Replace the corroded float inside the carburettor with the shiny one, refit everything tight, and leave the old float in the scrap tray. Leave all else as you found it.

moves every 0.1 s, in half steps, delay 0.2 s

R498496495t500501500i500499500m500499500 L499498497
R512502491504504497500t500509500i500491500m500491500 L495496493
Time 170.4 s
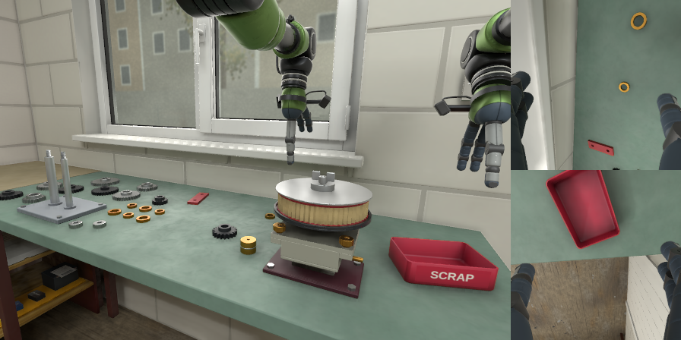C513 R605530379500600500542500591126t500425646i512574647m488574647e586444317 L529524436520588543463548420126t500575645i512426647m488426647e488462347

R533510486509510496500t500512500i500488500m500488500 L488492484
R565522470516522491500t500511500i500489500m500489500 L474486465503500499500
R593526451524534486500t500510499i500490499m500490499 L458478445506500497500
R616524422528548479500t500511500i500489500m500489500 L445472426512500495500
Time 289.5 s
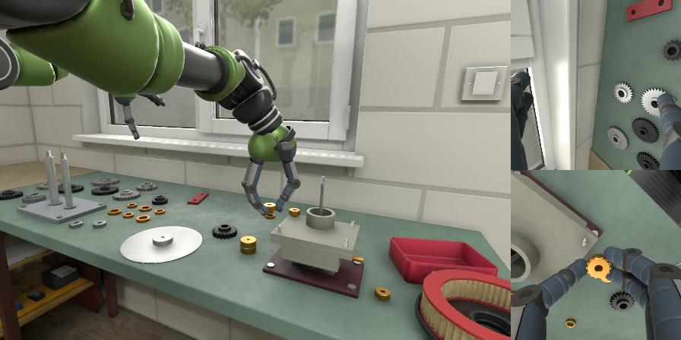C513 R505550380500600500404500472015t500484645i512517647m488516647e464482294 L413511481528572563468569435126t500575645i512426647m488426647e376485380

R459616516t500509497m500493497
R478608506t500510496i500490496m500492497
R490590501
R496564498
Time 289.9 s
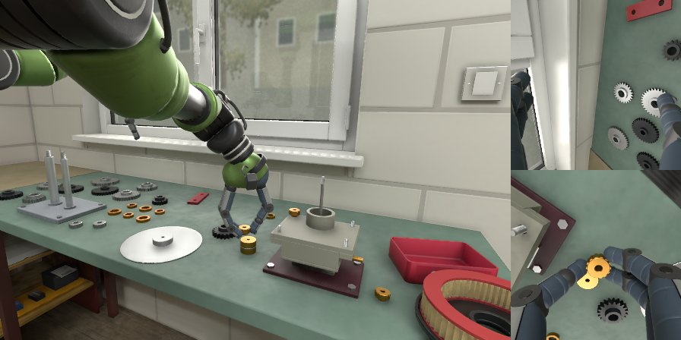C513 R495565384501600500403501475015t500484645i512517647m488516646e469483298 L413511481528572563468569435126t500575645i512426647m488426647e376485380

R499544497i500490497
R499524497
Rt500507498i500493498m500495498
hold
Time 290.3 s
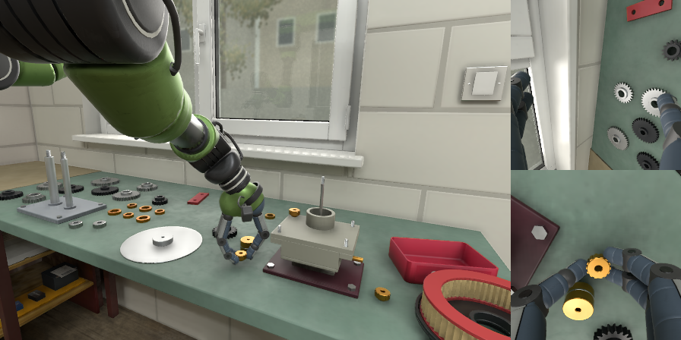C513 R494578384500600500403500475015t500484645i512516647m488516646e469484303 L413511481528572563468569435126t500575645i512426647m488426647e376485380

Ri500492497
hold
hold
R500502500t500504499i500496499m500498499
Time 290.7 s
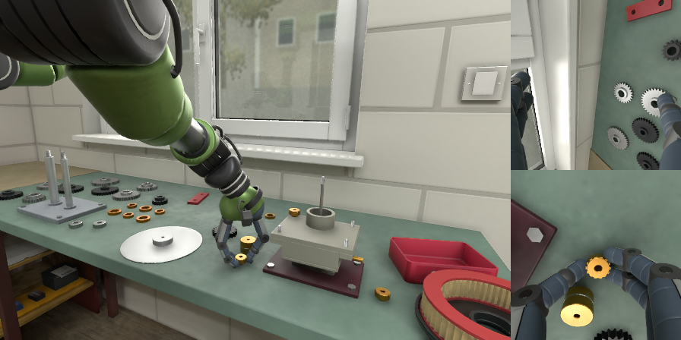C513 R494579385500600500403500475015t500484645i512516647m488516646e470484303 L413511481528572563468569435126t500575645i512426647m488426647e376485380

Rt500501500i500500501m500500501
Rt500498500i500502500m500501500
Rt500497500i500503500m500503500
R499502497t500496500i500504500m500504500
R499498497t500491500i500509500m500509500
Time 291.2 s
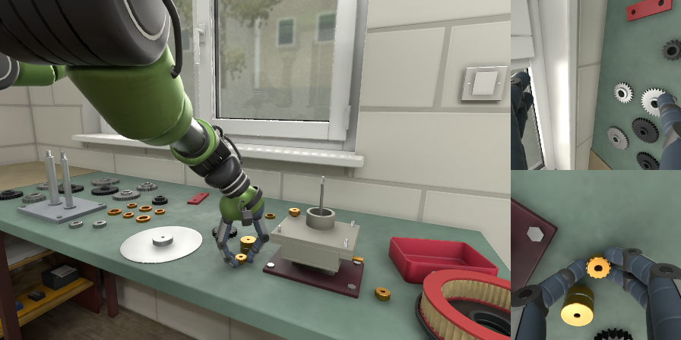C513 R494579385500600500403500475017t500483646i512517647m488517647e470484304 L413511481528572563468569435126t500575645i512426647m488426647e376485380

R499486497t500488500i500511500m500509500
R499468497t500489500i500511500m500506500
R499436497t500496500i500504500
R501406498500502500500t500501500i500499500
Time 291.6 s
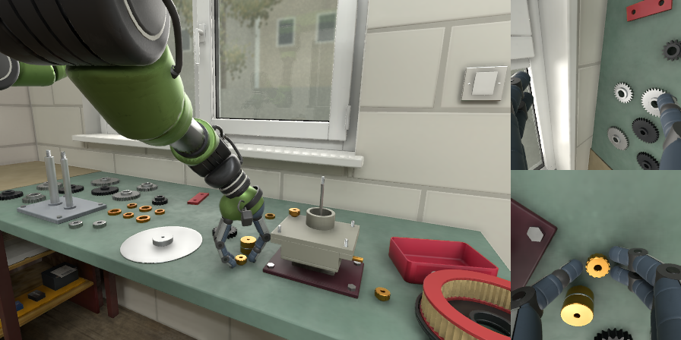C513 R494579385500600500403500475032t500475646i512524647m488524646e470484303 L413512481528572563468569435126t500575645i512426647m488426647e376485380

R506384501500504500500
R517378507500508500500
R541394516500516500500
R569416529500526500500
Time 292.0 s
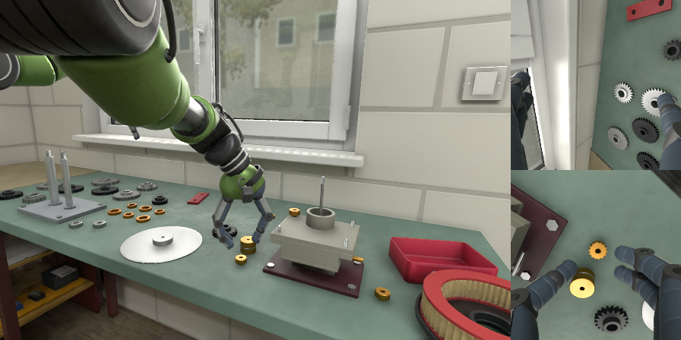C513 R495563385500600500403500476037t500472645i512527647m488526646e469483298 L413511481528572563468569435126t500575645i512426647m488426647e376485380

R596446542500536500500
R613470548500542500500
R611488548500542500500
R599498541500538500500
